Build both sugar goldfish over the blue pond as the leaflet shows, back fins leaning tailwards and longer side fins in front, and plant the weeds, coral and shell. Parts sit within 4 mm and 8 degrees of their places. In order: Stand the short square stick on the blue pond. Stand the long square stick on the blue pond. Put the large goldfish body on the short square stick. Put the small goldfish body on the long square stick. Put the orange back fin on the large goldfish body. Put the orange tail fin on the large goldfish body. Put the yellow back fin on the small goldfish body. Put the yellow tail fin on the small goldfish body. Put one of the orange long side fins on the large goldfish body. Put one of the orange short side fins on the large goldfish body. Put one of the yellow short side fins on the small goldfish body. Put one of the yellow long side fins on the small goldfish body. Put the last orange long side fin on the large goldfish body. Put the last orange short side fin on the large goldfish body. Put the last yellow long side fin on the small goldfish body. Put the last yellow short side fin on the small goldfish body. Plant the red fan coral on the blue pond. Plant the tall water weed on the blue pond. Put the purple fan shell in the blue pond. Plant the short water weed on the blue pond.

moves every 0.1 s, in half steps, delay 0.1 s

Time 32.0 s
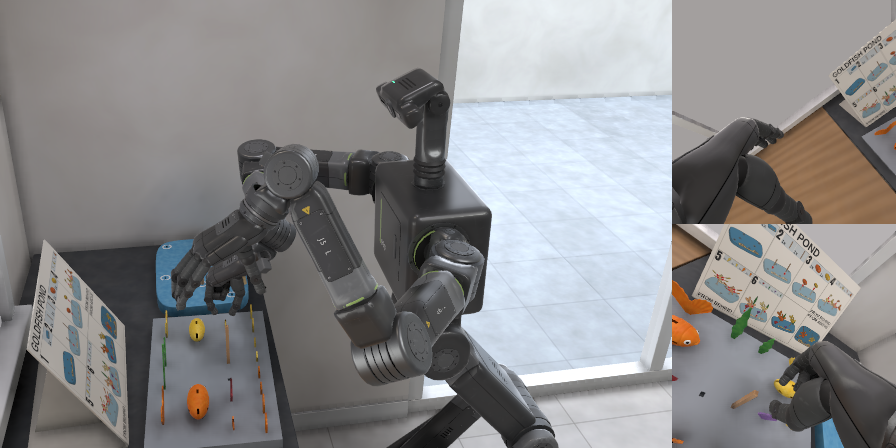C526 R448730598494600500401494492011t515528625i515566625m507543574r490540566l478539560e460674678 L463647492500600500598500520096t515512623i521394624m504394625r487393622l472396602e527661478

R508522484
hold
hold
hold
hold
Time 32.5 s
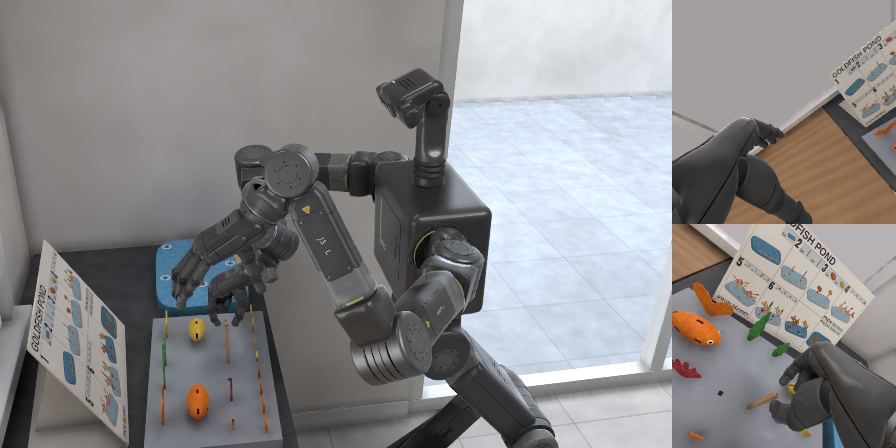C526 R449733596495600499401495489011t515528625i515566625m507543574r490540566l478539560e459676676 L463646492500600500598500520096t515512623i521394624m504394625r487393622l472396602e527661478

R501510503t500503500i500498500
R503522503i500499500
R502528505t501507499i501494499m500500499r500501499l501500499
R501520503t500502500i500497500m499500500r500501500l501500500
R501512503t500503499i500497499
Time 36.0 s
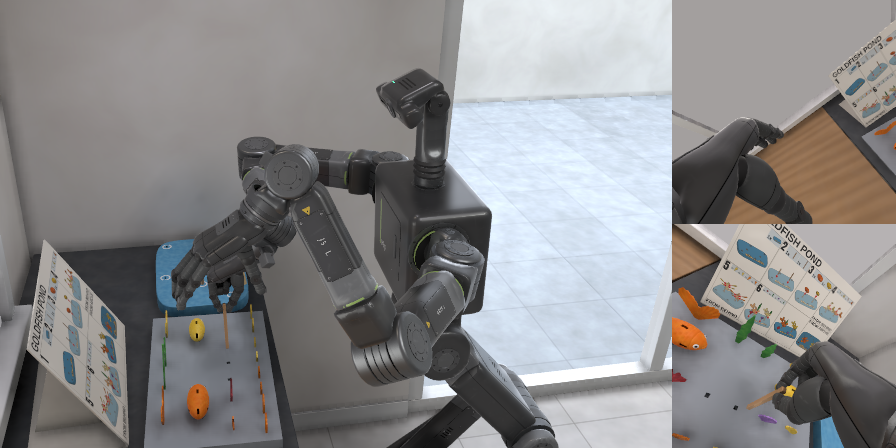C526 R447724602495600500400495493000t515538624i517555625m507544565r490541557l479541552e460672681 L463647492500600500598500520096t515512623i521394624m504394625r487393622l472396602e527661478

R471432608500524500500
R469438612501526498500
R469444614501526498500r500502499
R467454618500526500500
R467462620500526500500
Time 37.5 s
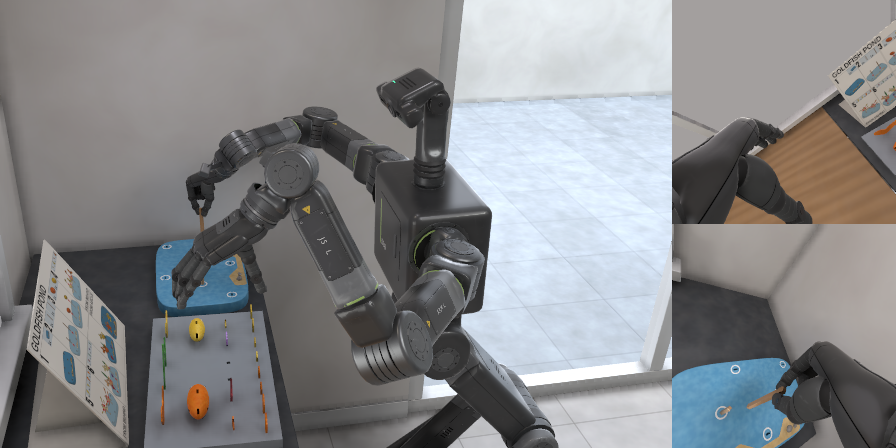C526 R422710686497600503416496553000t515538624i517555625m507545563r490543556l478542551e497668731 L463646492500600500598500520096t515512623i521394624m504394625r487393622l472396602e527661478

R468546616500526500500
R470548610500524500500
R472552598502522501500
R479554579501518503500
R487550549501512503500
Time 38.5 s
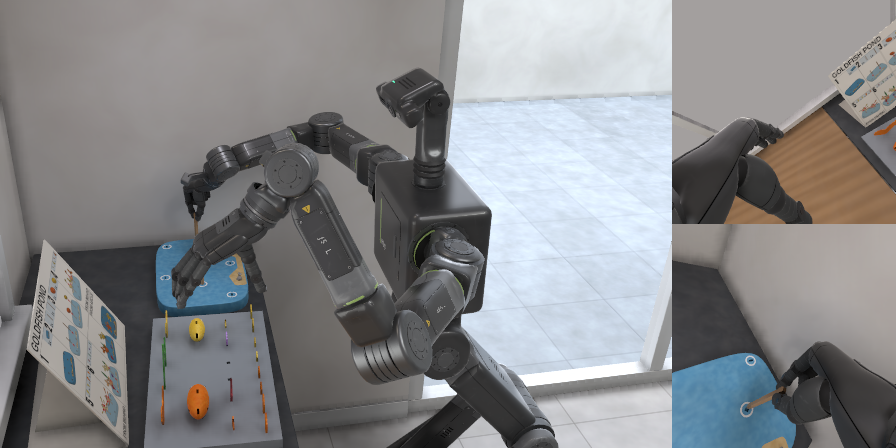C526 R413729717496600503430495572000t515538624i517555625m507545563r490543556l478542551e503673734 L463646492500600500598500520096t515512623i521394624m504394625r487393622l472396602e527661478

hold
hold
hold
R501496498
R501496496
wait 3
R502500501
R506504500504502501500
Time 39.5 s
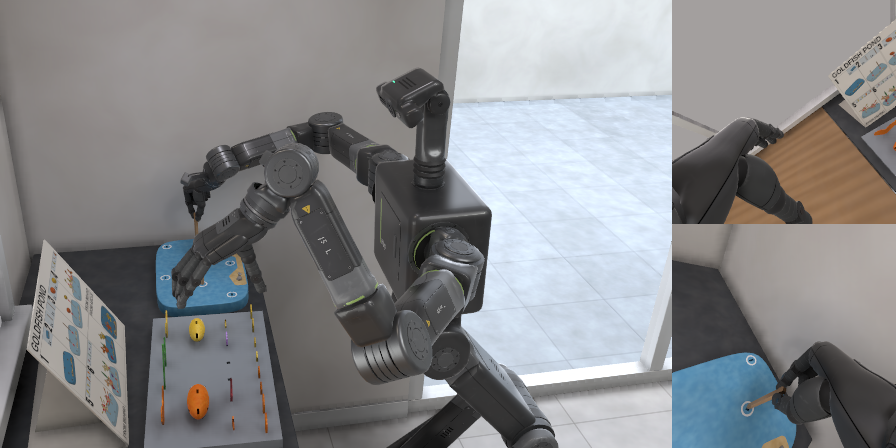C526 R414729716496600503430495572000t515538624i517555625m507545563r490543556l478542551e503673734 L463646492500600500598500520096t515512623i521394624m504394625r487393622l472396602e527661478

R508506501
R506506500504502501500
R503504499
R503506499
R503506499
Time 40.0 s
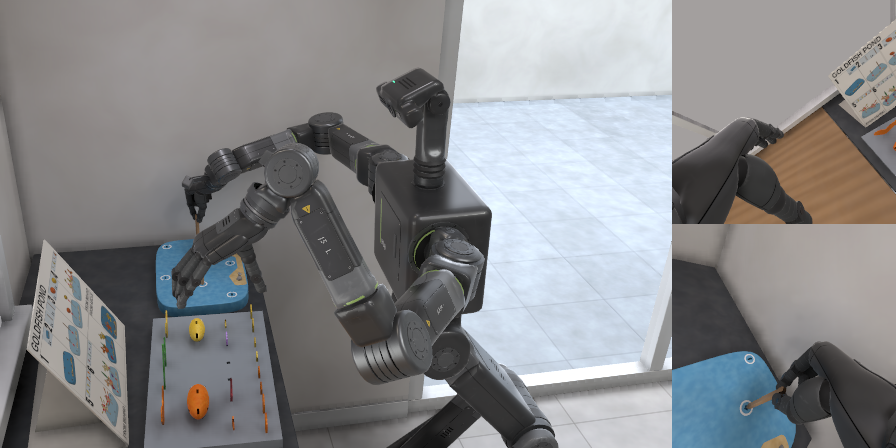C526 R414730717496600506431493572000t515538624i517555625m507545563r490543556l478542551e503673734 L463646492500600500598500520096t515512623i521394624m504394625r487393622l472396602e527661478

R502506501
R500504500
R500504500
R501504498
R503506499
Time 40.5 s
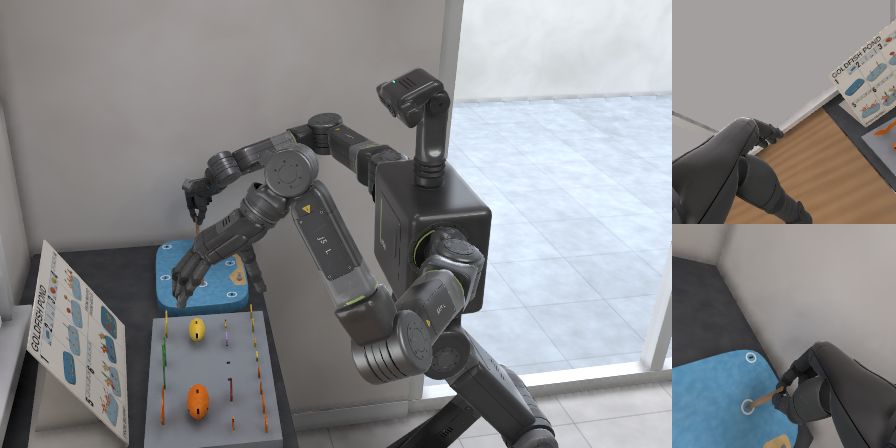C526 R414732717496600506431493572000t515538624i517555625m507545563r490543556l478542551e503673734 L463646492500600500598500520096t515512623i521394624m504394625r487393622l472396602e527661478

R503508499
R502510501
R500510500
R501510498
R501510498
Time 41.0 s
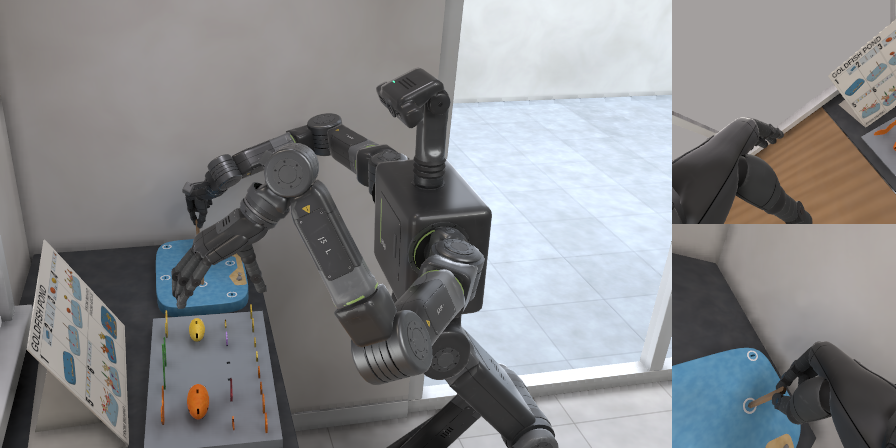C526 R414735717496600506431493572000t515538624i517555625m507545563r490543556l478542551e502674734 L463646492500600500598500520096t515512623i521394624m504394625r487393622l472396602e527661478

R501510498
R500510500
hold
R502502501
hold
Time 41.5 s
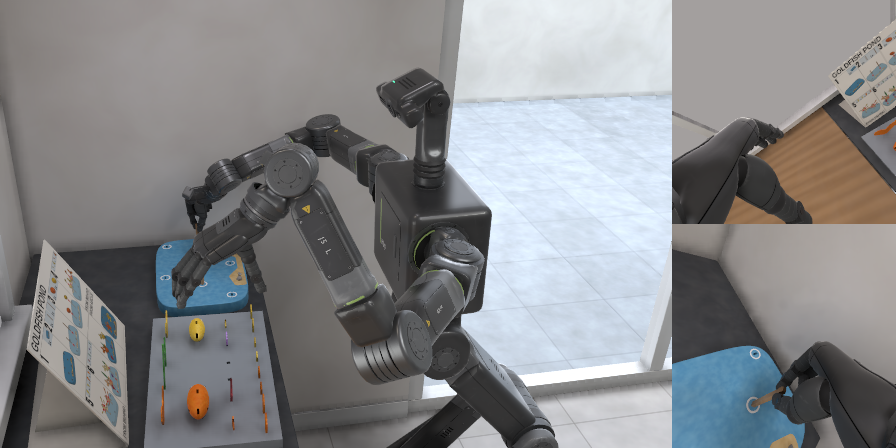C526 R414737716496600506431493572000t515538624i517555625m507545563r490543556l478542551e502674734 L463646492500600500598500520096t515512623i521394624m504394625r487393622l472396602e527661478

hold
Rt502510497
Rt501505499i500495499
R502500501t499500500i500501500
Rt500499500
Rt500498500i500501500
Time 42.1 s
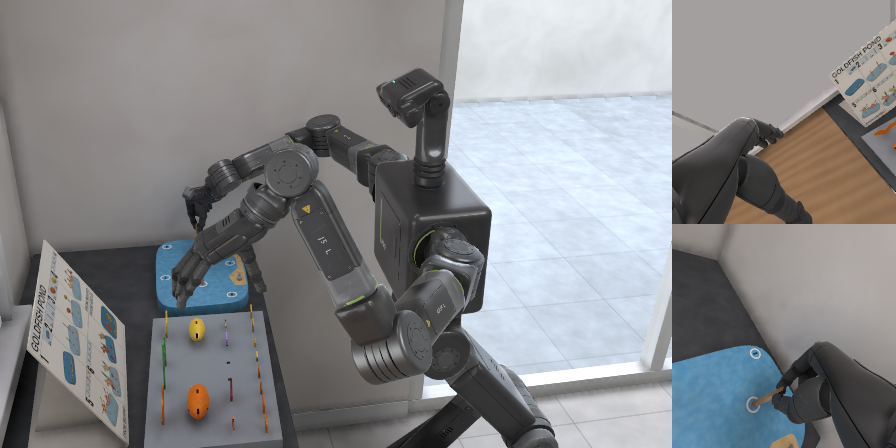C526 R414738717496600506431493572000t515537624i516557626m507545563r490543556l478542551e502674734 L463646492500600500598500520096t515512623i521394624m504394625r487393622l472396602e527661478

Rt500498500i500502500
R501496498t500497500i499503500
R501480498t500491500i499509500m500499504r500499502l500499503
R501464492t500486500i499514500r500498506
R507466462500494500500t500483500i499518500m500498505r500498504l501498506
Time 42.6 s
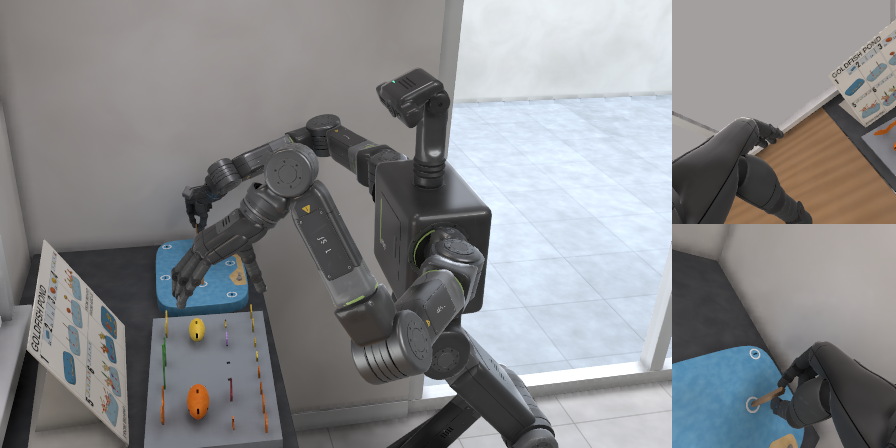C526 R414735716496600506431493572012t515527624i515566626m507544566r490542558l478541553e502674734 L463646492500600500598500520096t515512623i521394624m504394625r487393622l472396602e527661478

R512478424500488500500t500482500i500518500m500500506r500498506e484490492
R516494393501482498500i500512500m500500506r500499505l500500503
R518500381499480497500l500500502
R520506376499480497500i500502500m500500502r500500502
R521506374498478499500
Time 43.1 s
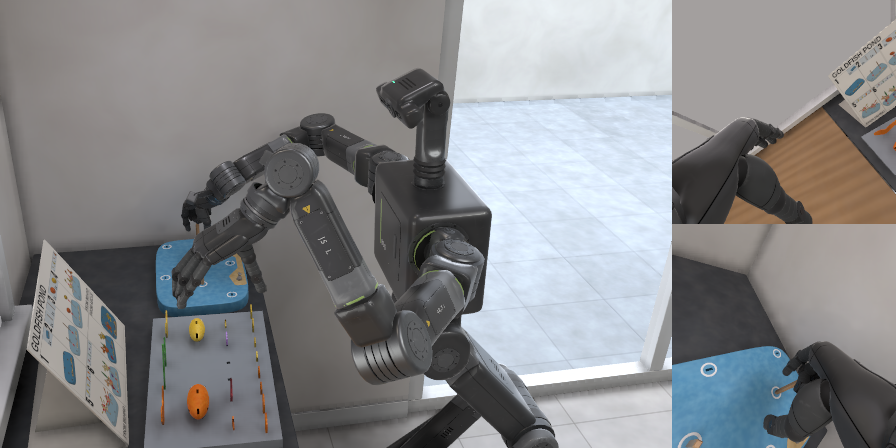C526 R418733693496600505422494563039t515510624i515584626m507543573r490540565l478539559e496673730 L463646492500600500598500520096t515512623i521394624m504394625r487393622l472396602e527661478

R520506376500478500500l501500501
R519506378498480499500
R519506378499480497500
R517504377499478497500e439502443
R519506379501478498500e439498438
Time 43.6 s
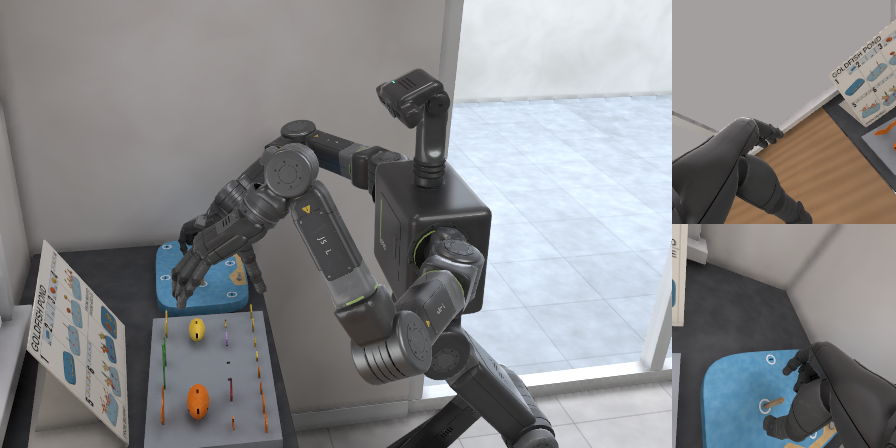C526 R422735664496600504413495548039t515509624i515584626m507543574r490540566l479539560e482675720 L463646492500600500598500520096t515512623i521394624m504394625r487393622l472396602e527661478

R519506378498478499500e441502433
R520506376498480499500
R520504376498480499500
R519506378498480499500
R521506380498478499500
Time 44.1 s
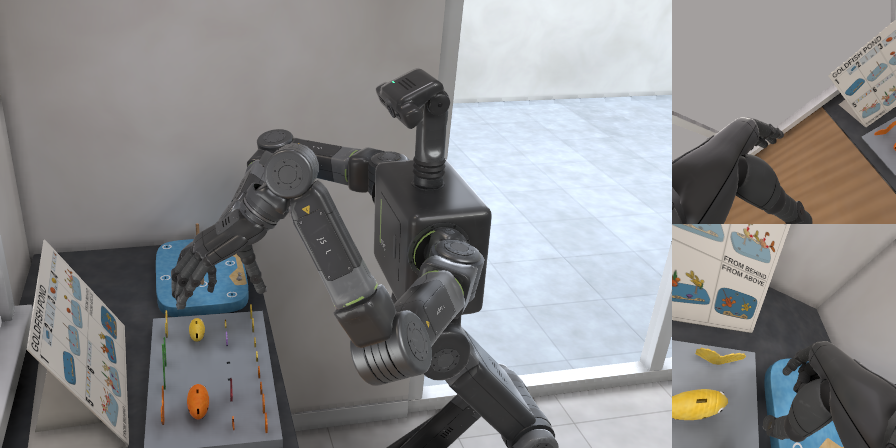C526 R426737634496600503406496533039t515509624i515584626m507543574r490540566l479539560e469676702 L463646492500600500598500520096t515512623i521394624m504394625r487393622l472396602e527661478

R519506378499478497500
R519504378501478498500
R519504379498480499500
R521504380498480499500
R521506380498478499500
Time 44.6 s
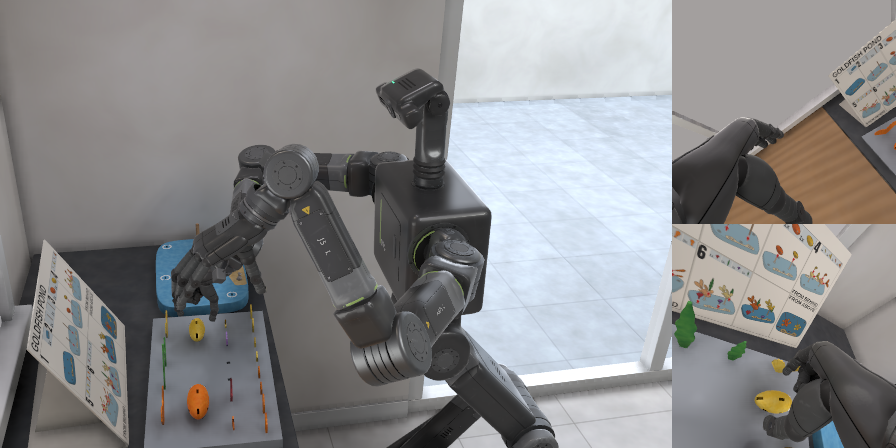C526 R431738605497600502401497516039t515509624i515584626m507543574r490540566l479539560e460679679 L463647492500600500598500520096t515512623i521394624m504394625r487393622l472396602e527661478

R521506380498478499500
R519506379498478499500
R519506379498480499500
R519504378498480499500
R520506382498480499500
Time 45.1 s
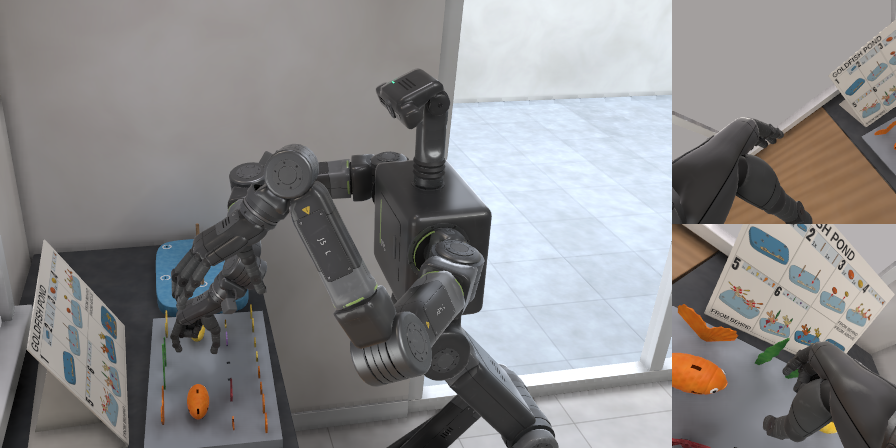C526 R435740578498600501400498500039t515509624i515584626m507543574r490540566l479539560e458680659 L463647492500600500598500520096t515512623i521394624m504394625r487393622l472396602e527661478

R519506386498480499500
R516510400497482501500e521524414
R512518430497486501500e521540440
R509524463e516540467
R504518489e508524488
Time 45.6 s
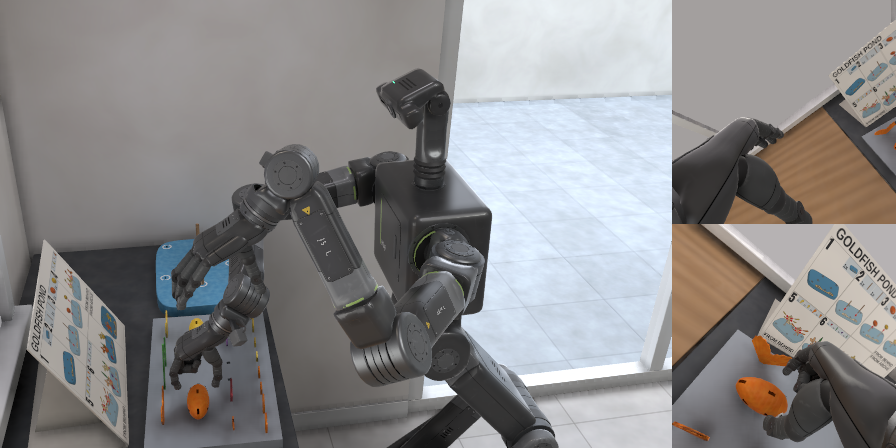C526 R438743554499600500401499486039t515509624i515584626m507543574r490540566l479539560e462684638 L463647492500600500598500520096t515512623i521394624m504394625r487393622l472396602e527661478

hold
hold
R501498503500500500500
hold
hold
R502510505
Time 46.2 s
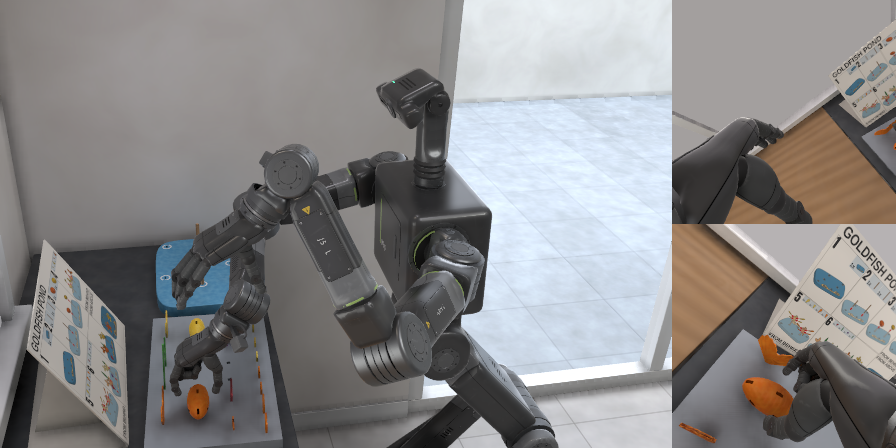C526 R439745553499600500401499486039t515509624i515584626m507543574r490540566l479539560e463687637 L463647492500600500598500520096t515512623i521394624m504394625r487393622l472396602e527661478

R502522507501500503500t500505500i500495500r500500499l500500499
R502530507t500502500i500499500r500500501l500499500
R503524503t500502500i500498500r500500501
R502514501500500500500t500507499i500494499m500500499r500500499l500500499
Rt500501500i500498500m500500501r500500499l500501500
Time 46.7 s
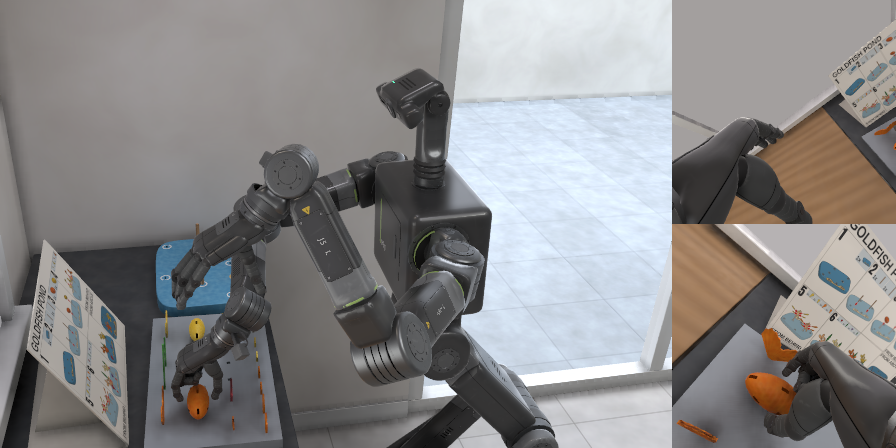C526 R439751554498600501401498486035t515512624i515581626m507543574r490540566l479539559e464690637 L463647492500600500598500520096t515512623i521394624m504394625r487393622l472396602e527661478

R501498503i500501500r499500500
Rr500500501l500500501
hold
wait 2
R501498504
hold
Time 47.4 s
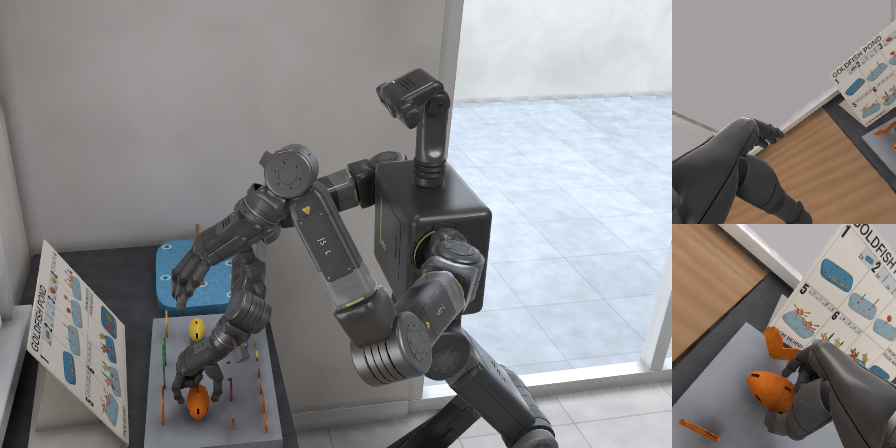C526 R439751554498600501401498486034t515513624i515580625m507543575r490540566l478539560e464690637 L463647492500600500598500520096t515512623i521394624m504394625r487393622l472396602e527661478

hold
hold
Rt500503500i500497500
Rt500506500i500495500
Ri500495500
Rt500504500i500495500
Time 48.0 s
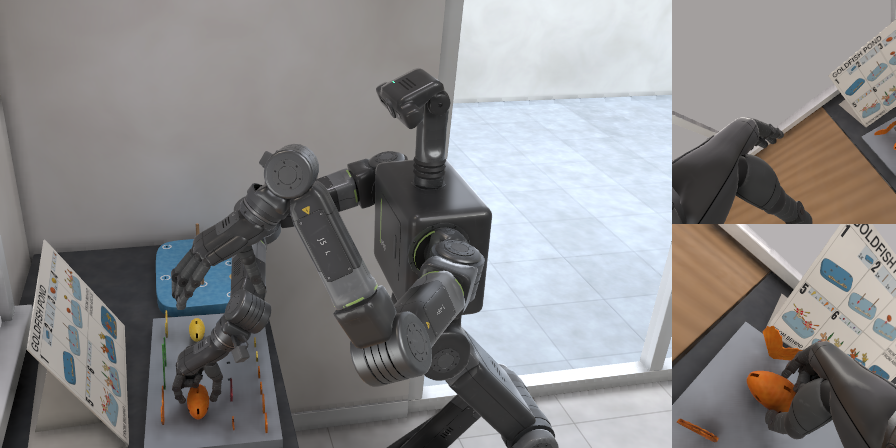C526 R439751554498600501401498486027t515517625i515576625m507543575r490540566l478539560e464690637 L463647492500600500598500520096t515512623i521394624m504394625r487393622l472396602e527661478

Rt500504500i500495500
Rt500501500i500498500
Rt500506499i500494499m500500498r500500499l500500499
Rt500511498i501489498m500500497r500500497l501500497
Rt501513497i502488497m500500497
R502494501t501514497i502486497m500500497r500500497l501501497
R504488501m500500497r500500497
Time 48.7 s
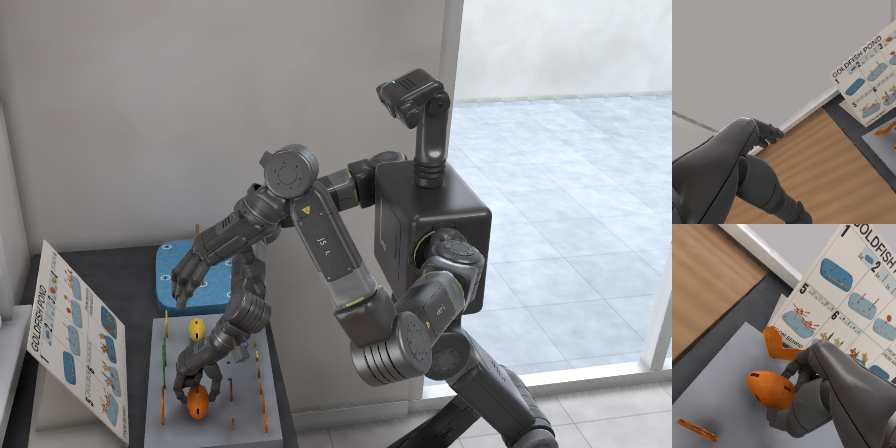C526 R439751554498600501401498486024t515519624i516573625m507543571r490540563l479539557e464690637 L463647492500600500598500520096t515512623i521394624m504394625r487393622l472396602e527661478

R504474499m500500497r500500497l500500498
R503462503m500500497r500500497l500500498
R500452519500504500500
R496450541500508500500m500500497r500501497l500501498
R491456573500516500500
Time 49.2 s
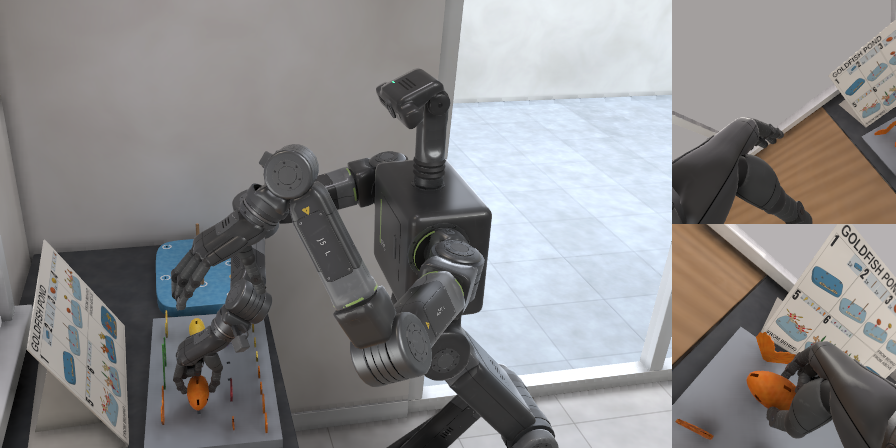C526 R439743557498600501401498488024t515519624i515573625m507543567r491540559l479540553e462686639 L463647492500600500598500520096t515512623i521394624m504394625r487393622l472396602e527661478

R486464601500522500500m500500497l500501498e482488576
R486470620500526500500m500501498r499501499
R484472624500526500500
R486472626500526500500
R484472626501526498500m500501499r500501499l500501499
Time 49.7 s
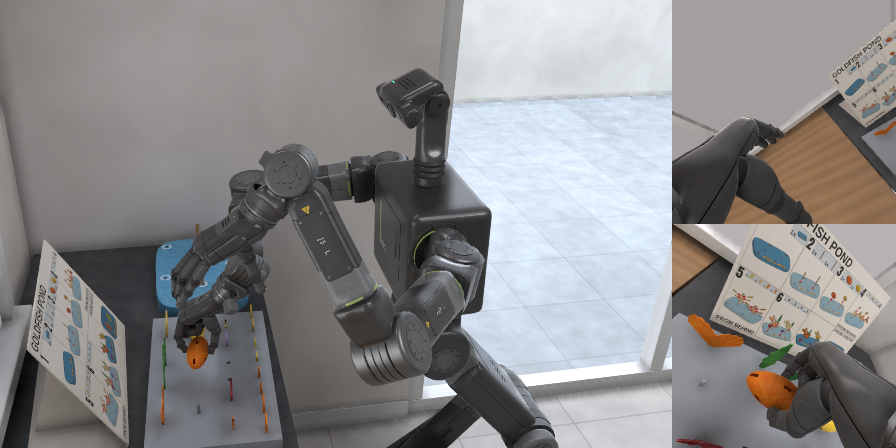C526 R435736583498600501400498508024t515519624i515573625m507544563r490541557l478541552e459682661 L463646492500600500598500520096t515512623i521394624m504394625r487393622l472396602e527661478

R484474624501526498500
R484474626501526498500
R486474624500526500500
R486472626500526500500e523492597
R486472624500526500500
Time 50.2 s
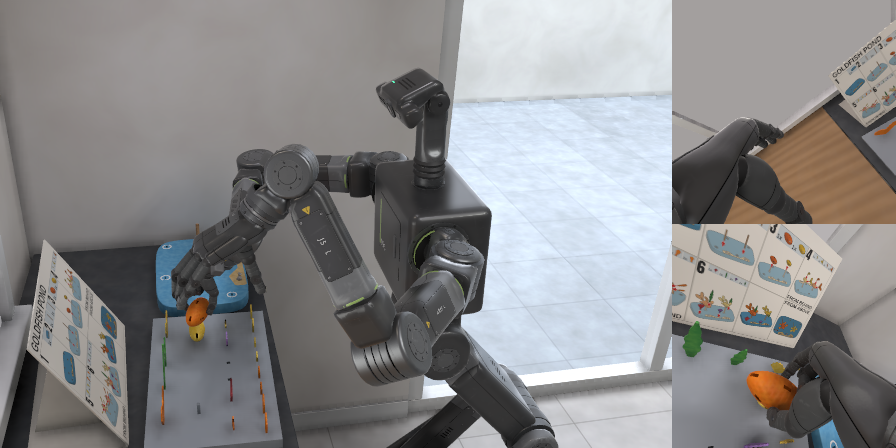C526 R431731610498600501404498526025t515519624i515573625m507545563r490542556l478542551e460679680 L463646492500600500598500520096t515512623i521394624m504394625r487393622l472396602e527661478

R484472626500528500500
R484472626500528500500
R484474624500526500500
R486474624500526500500
R486474624500526500500
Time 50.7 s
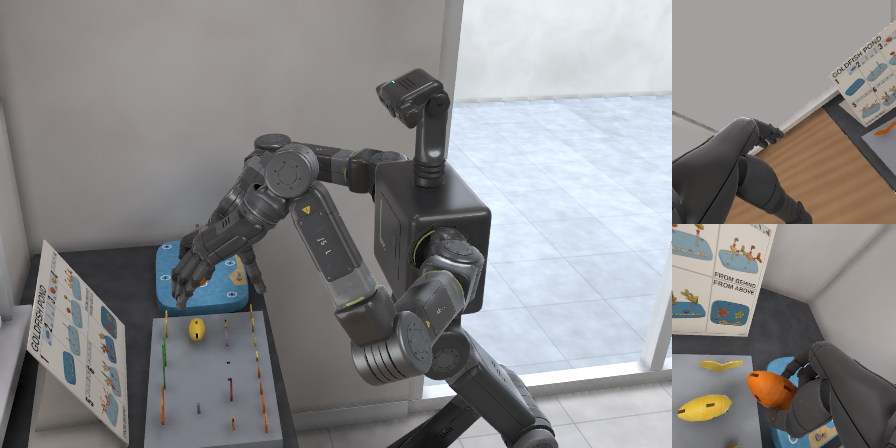C526 R427725639498600501412498547025t515519624i515573625m507545563r490542556l478542551e469677702 L463646492500600500598500520096t515512623i521394624m504394625r487393622l472396602e527661478

R484472624500526500500
R484472624500526500500
R485474617500526500500
R488480608501522498500
R491492580502516501500
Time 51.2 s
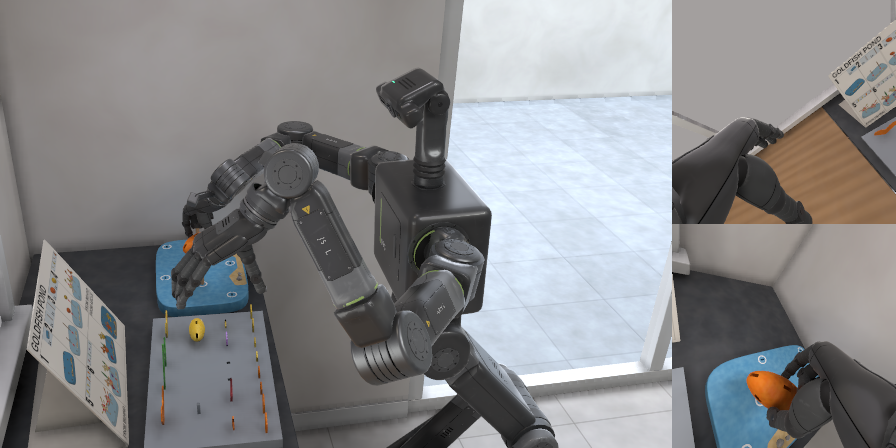C526 R423719670499600500425499566025t515519624i515573625m507545563r490542556l478542551e484673721 L463646492500600500598500520096t515512623i521394624m504394625r487393622l472396602e527661478

R495504551502510501500
R499508521
hold
hold
hold
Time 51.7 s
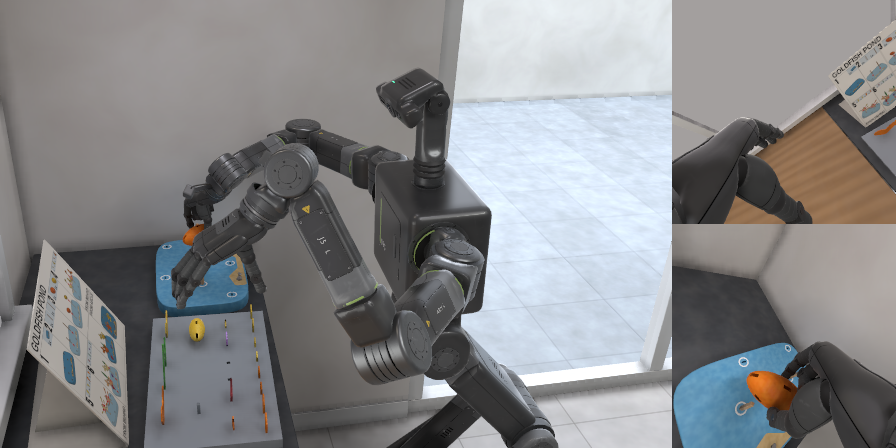C526 R422720677499600501428499569025t515519624i515573625m507545563r490542556l478542551e487674724 L463646492500600500598500520096t515512623i521394624m504394625r487393622l472396602e527661478

hold
hold
R503496499
hold
hold
R503498499
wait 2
R502512501
R504526501499502502500
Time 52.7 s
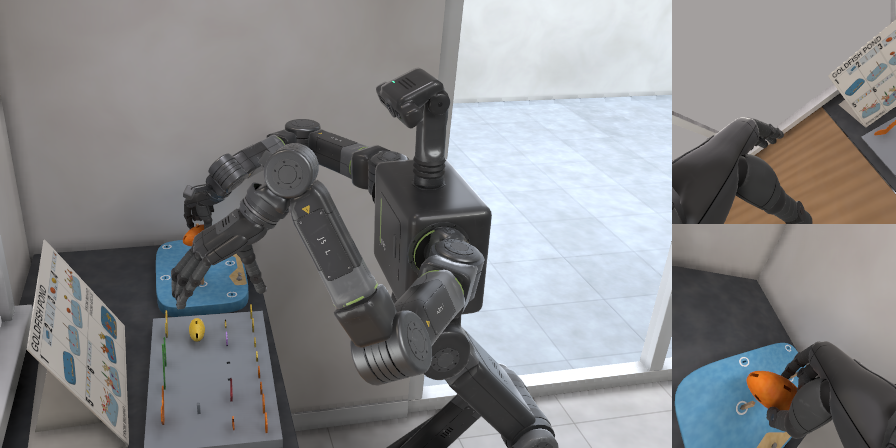C526 R422720677499600501428498569025t515519624i515573625m507545563r490542556l478542551e487674724 L463646492500600500598500520096t515512623i521394624m504394625r487393622l472396602e527661478

R503544503
R503550503497502501500
R503550503497500501500
R504538501
R504522501
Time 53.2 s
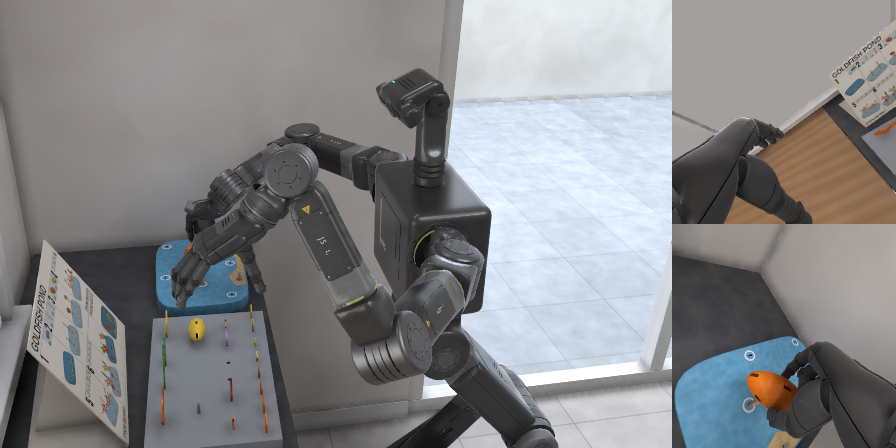C526 R423731677498600500428499570025t515519624i515573625m507545563r490542556l478542551e487677724 L463646492500600500598500520096t515512623i521394624m504394625r487393622l472396602e527661478

R503508499499500502500
hold
R502496501
Rt502514498r500501500
hold
R502498501
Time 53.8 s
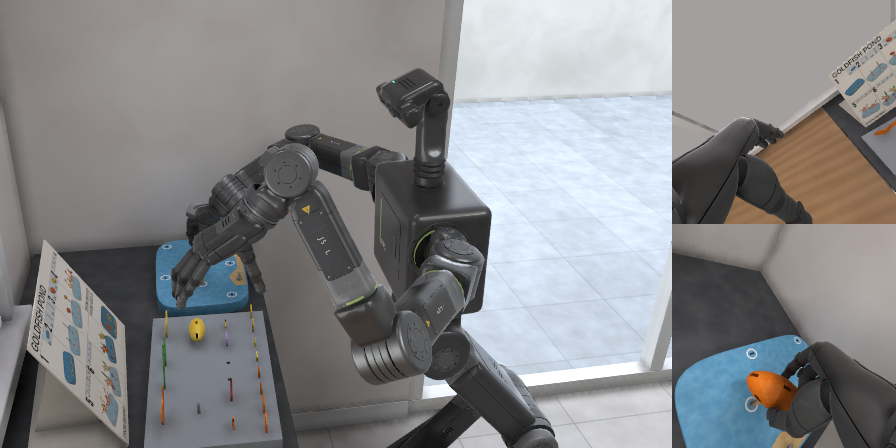C526 R423734677497600500428498570025t516519624i515573625m507545563r490543556l478542551e488678724 L463646492500600500598500520096t515512623i521394624m504394625r487393622l472396602e527661478

R500502500
R500506500
R502510501
R502510501
R502510501
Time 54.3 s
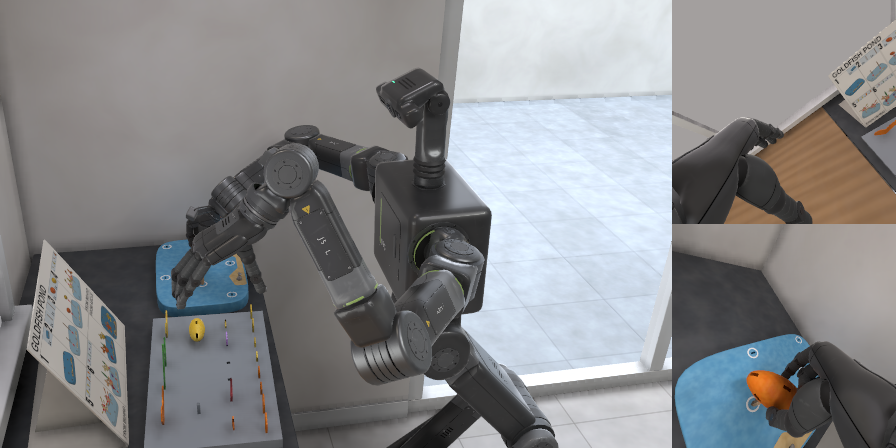C526 R423735677497600500428498570025t516520624i515573625m507545563r490543556l478542551e488679724 L463646492500600500598500520096t515512623i521394624m504394625r487393622l472396602e527661478

R502510501
R502510501
R502510501
R503508499
R503508499
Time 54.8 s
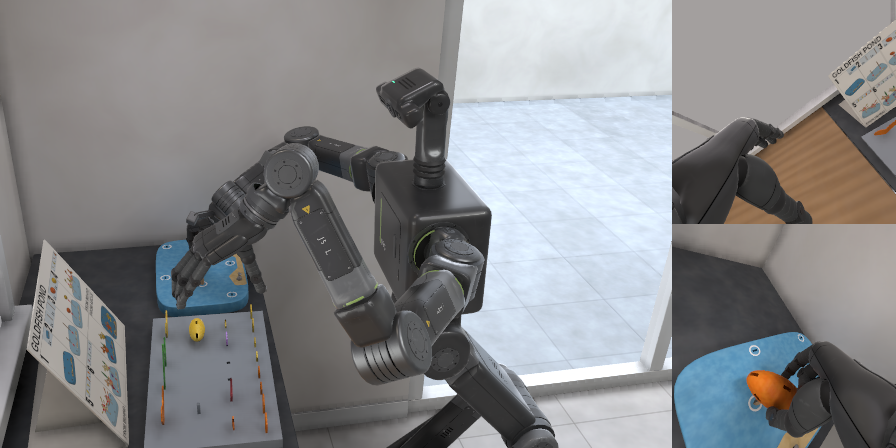C526 R423739677497600500428498570025t516520624i515573625m507545563r490543556l478542551e488680724 L463646492500600500598500520096t515512623i521394624m504394625r487393622l472396602e527661478

R502506501
hold
hold
hold
R503500499t500510498i501490498
R503502499t500503500i500497500
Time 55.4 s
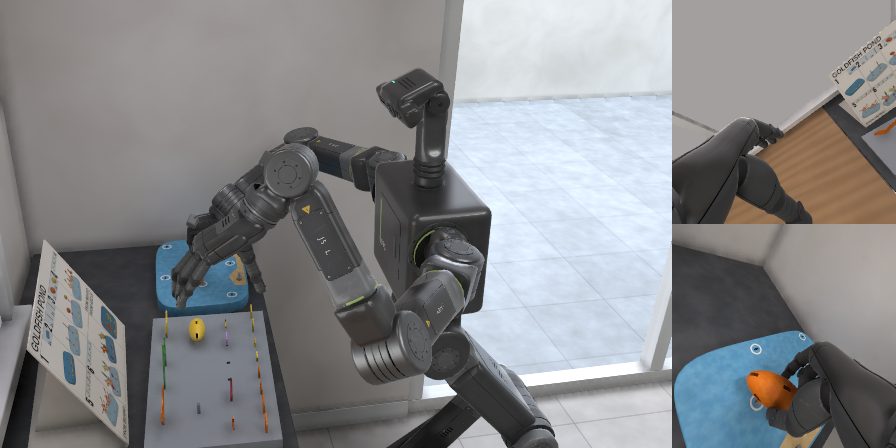C526 R423740677497600500428498570025t516520624i515573625m507545563r490543556l478542551e488680724 L463646492500600500598500520096t515512623i521394624m504394625r487393622l472396602e527661478

Rt500499500i500501500
Rt500499500i500501500
Rt500499500i500502500
R502496501t500498500i500502500
R502480501t500494500i500506500m500499502r500499501l500499501
R501460498500498500500t500492500i500508500m500499506r500498504l501497503
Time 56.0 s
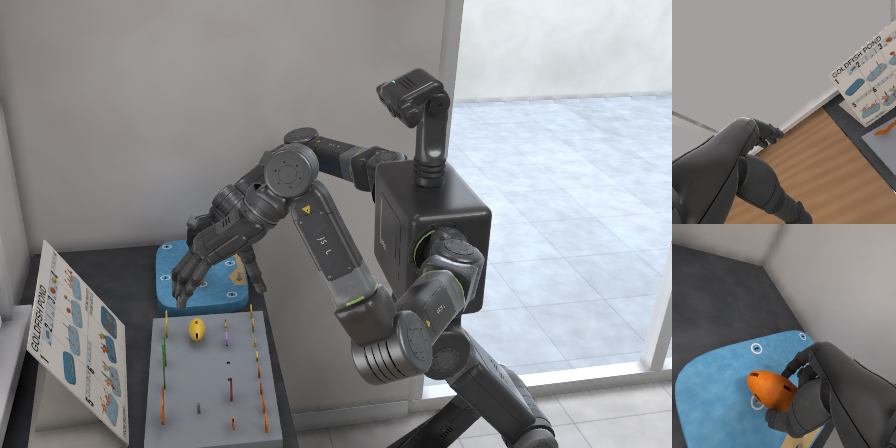C526 R423740677497600500428498570029t516517625i515576625m507545563r490543556l478542551e487680724 L463646492500600500598500520096t515512623i521394624m504394625r487393622l472396602e527661478

R503444486500492500500m500498507r500499503l501497504
R505442468500486500500m500499507r500499506l501499505
R509458431501472498500m500500505r500499505l500500503e477484481
R510474398503458499500m500501504r500499505l500499503e462488468
R511490377503450499500t499500500r500500502l500500502
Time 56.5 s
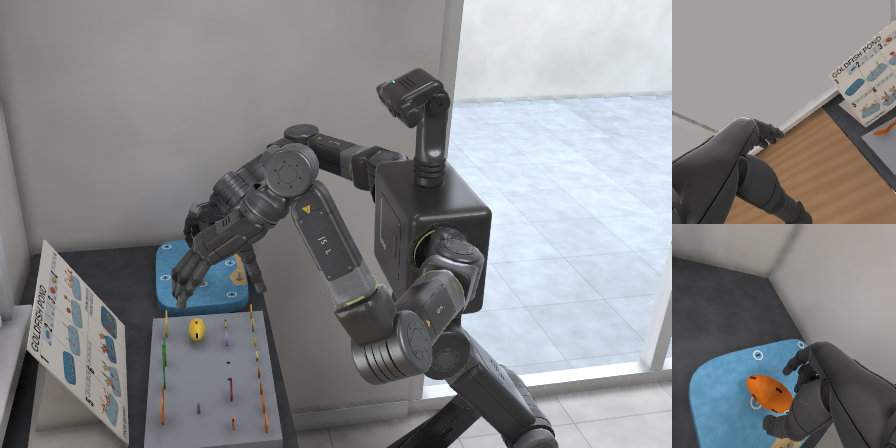C526 R424729669498600500420499560040t516509625i515584625m507543572r490540564l479539557e484677721 L463646492500600500598500520096t515512623i521394624m504394625r487393622l472396602e527661478

R512496373502448501500r500500502
R514504374500448500500l501500502
R515512378498446499500
R514532382500446500500l500500501
R511548389500446500500
